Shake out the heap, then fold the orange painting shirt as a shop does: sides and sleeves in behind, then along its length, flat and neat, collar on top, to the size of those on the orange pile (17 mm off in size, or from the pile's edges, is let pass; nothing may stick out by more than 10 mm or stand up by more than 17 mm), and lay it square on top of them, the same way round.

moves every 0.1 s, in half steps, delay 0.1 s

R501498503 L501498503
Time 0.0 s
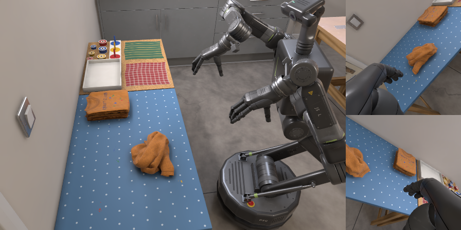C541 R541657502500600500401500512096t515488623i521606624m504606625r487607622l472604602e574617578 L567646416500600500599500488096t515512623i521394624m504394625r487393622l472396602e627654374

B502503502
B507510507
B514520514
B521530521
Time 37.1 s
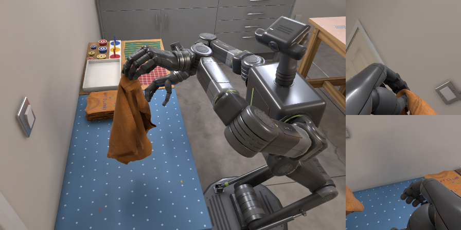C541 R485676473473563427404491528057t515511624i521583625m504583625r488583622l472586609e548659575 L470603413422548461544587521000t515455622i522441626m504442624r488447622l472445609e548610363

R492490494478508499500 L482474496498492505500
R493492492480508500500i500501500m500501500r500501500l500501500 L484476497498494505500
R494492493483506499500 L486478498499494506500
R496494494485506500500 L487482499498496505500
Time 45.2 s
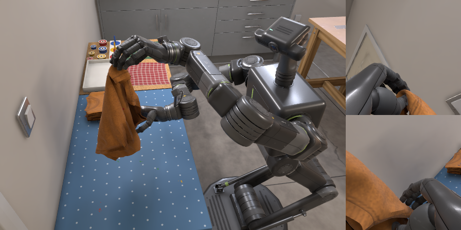C541 R466667423434529430427500568034t516526623i521573625m504576625r488575622l473577610e514680512 L464595412422542454536591522000t514455622i522441626m504442625r488447622l472445609e547608370

R502498501t500511497i500491499m500492499r500492500l500493500
R499498502t499499502i500497500m500495500r500492500l500492500
Rt499493504i500499501m500497501r500493500l500493500
Rm500498501r500494500l500494500
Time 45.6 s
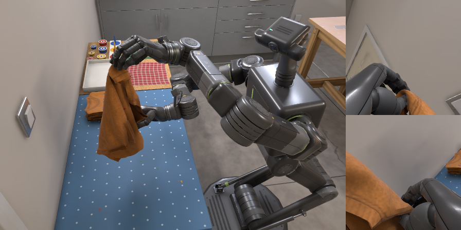C541 R466667423434529430427500568002t517546618i521561623m504566623r488567622l473569610e514680512 L464595412422542454536591522000t514455622i522441626m504442625r488447622l472445609e547608370

R500498500t499494503r500495500l500495500
R499498502t500502500i500497500m500497500
Rt501507498i500495499m500496499r500498500l500498500
Rt501506498i500496499r500498500l500498500
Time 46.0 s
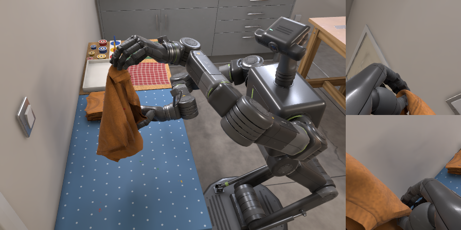C541 R465667423434529430427500568007t516540621i521560624m504563624r488561622l472563610e514680512 L464595412422542454536591522000t514455622i522441626m504442625r488447622l472445609e547608370

Rt500505498i500496499m500497500r500497500l500498500
R500498500t501512495i500492498m500496499l500498500
Rt502516493i500490497m500495499
Rt502520490i499488495m500494498r500499500l500498500
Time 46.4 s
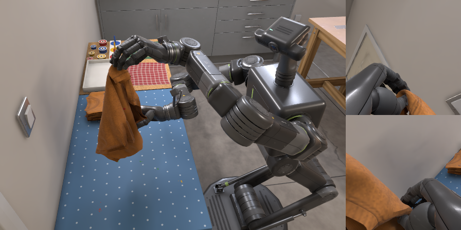C541 R465667423434529430427500568000t516543621i521557624m504559624r488558622l472560610e514680512 L464595412422542454536591522000t514455622i522441626m504442625r488447622l472445609e547608370

R499496502t502521490i499486495m500494498r500498500l500498500
Rm500493498l500498500
Rt503522489i500485494r500498500l500498500
R502498501i499484494m501493498r500498500l500498500
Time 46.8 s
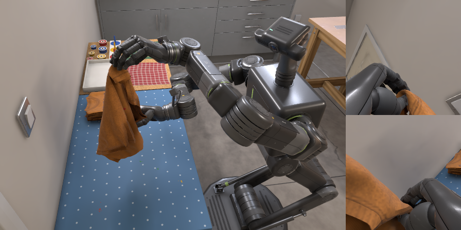C541 R464667423434529430427500568000t516544621i521558624m504558623r488556622l472558610e514680512 L464595412422542454536591522000t514455622i522441626m504442625r488447622l472445609e547608370

Rt503523488m501493497r500498500l500498500
Ri499483493r500498500
Rt503524488m500493497l500498500
hold
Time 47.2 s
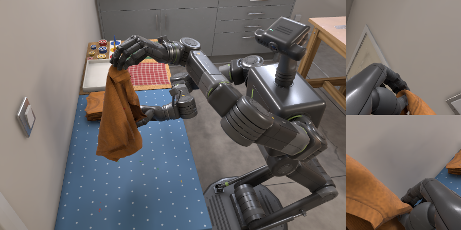C541 R464667424434529430427500568000t516544621i520558625m505557624r488554622l472556610e514680512 L464595412422542454536591522000t514455622i522441626m504442625r488447622l472445609e547608370

Rm500492497r500499500
hold
hold
Rt502524487i497482493
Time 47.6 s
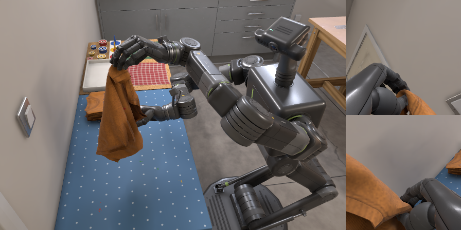C541 R464667424434529430427500568000t517544622i523558625m504557624r488553622l472555610e514680512 L464595412422542454536591522000t514455622i522441626m504442625r488447622l472445609e547608370

hold
hold
Rt502525487r500499500l500499500
Rm501492497
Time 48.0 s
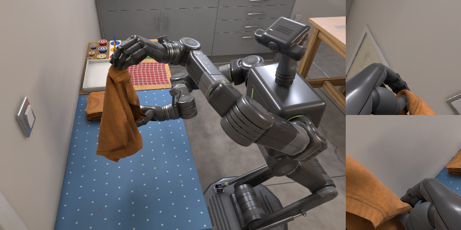C541 R464667424434529430427500568000t517544622i521558625m504556624r488553622l472555610e514680512 L464595412422542454536591522000t514455622i522441626m504442625r488447622l472445609e547608370

hold
Ri499481492
Rt503526486
R501494507503500503500m500492496r500499500 L506498496501500498500
R502492516510500507500l501499500 L509500491501504498500
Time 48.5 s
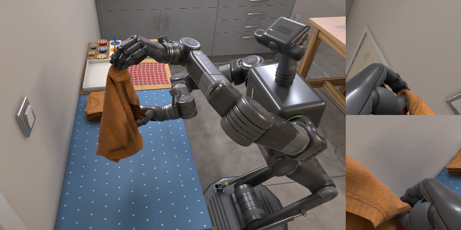C541 R464667424434529430427500568000t517543622i523557625m505556625r488552622l472554610e514680512 L464595412422542454536591522000t514455622i522441626m504442625r488447622l472445609e547608370

R503488523514498508500 L511502485502506496500
R502486525516498509500e498480530 L511504481502508496500
R503484528519498511500e499476532 L511506481502508496500
R503484528521498512500e499476532 L512506479503508497500
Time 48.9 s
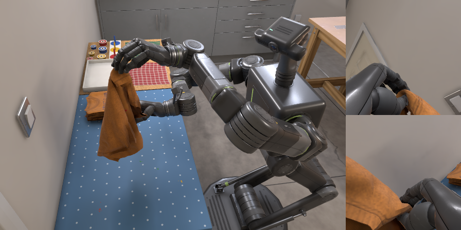C541 R464665429433532433427488567000t518544622i523557625m505556625r488551622l473553610e514677517 L465597409421545458540589521000t514455622i522441626m504442625r488447622l472445609e549608365

R502480529521496512500 L512506479504510495500
R504478530523496512500 L514508478502510495500
R504474530523496512500 L514506478502510496500
R504472530525496513500 L516508479502510496500e519510462
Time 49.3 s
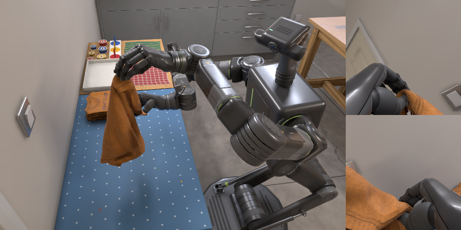C541 R464661435432536437427471562000t518544622i523557625m505556625r488551622l473553610e514672524 L468599405420548464544588520000t514455622i522441626m504442625r488447622l472445609e552610357

R504470530527496514500 L517508477502510495500e523506464
R507468529527496512500 L517508477502510495500
R507464527527496512500 L517508477502512496500
R506462527530496511500e508458532 L515512476500512496500
